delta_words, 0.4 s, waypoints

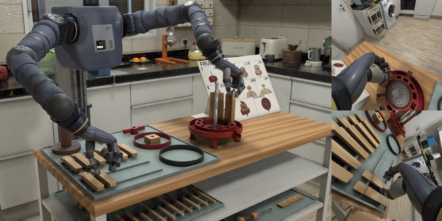R -174 450 991, 15 97 -21, 81 0 59, 30, tips 14 24 124, 24 69 125, 7 69 125, -10 40 66, -21 39 60. L 251 317 1374, -5 93 -37, -100 -8 -5, 3, tips 15 -39 125, 22 -58 123, 4 -57 121, -10 -40 66, -21 -39 59. Base. Camera 499, 0 27 96, 100 0 0

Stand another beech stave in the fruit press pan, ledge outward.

R right 1 down 10 close 1t500500500i500499500m500499500r500500500l500500499 L down 11 tipaway 0 close 3t500488496i499505498m500504498r500500500l500500500 B500500500
